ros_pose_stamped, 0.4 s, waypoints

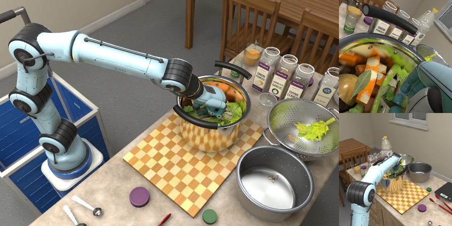R 743 370 133, 0 0 -100, 50 87 0, 0, tips 21 45 128, 22 63 130, 8 53 77, -12 50 68, -26 49 62. Camera 1096 -192 888, -46 47 -75, 73 68 -2
pose: {position: {x: 0.7429, y: 0.3699, z: 0.1334}, orientation: {x: -0.257, y: -0.966, z: 0.001, w: 0.000}}
gripper: {position: 0.0000}
thumb: {thumb_x: 0.0210, thumb_y: 0.0452, thumb_z: 0.1279}
index: {index_x: 0.0223, index_y: 0.0631, index_z: 0.1296}
middle: {middle_x: 0.0079, middle_y: 0.0532, middle_z: 0.0767}
ring: {ring_x: -0.0123, ring_y: 0.0500, ring_z: 0.0682}
little: {little_x: -0.0260, little_y: 0.0491, little_z: 0.0618}

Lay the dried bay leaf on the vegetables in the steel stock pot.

pose: {position: {x: 0.7425, y: 0.3691, z: 0.1250}, orientation: {x: -0.257, y: -0.966, z: 0.001, w: -0.001}}
thumb: {thumb_x: 0.0217, thumb_y: 0.0488, thumb_z: 0.1262}
index: {index_x: 0.0225, index_y: 0.0609, index_z: 0.1290}
middle: {middle_x: 0.0078, middle_y: 0.0525, middle_z: 0.0774}
ring: {ring_x: -0.0126, ring_y: 0.0499, ring_z: 0.0678}
little: {little_x: -0.0257, little_y: 0.0495, little_z: 0.0619}
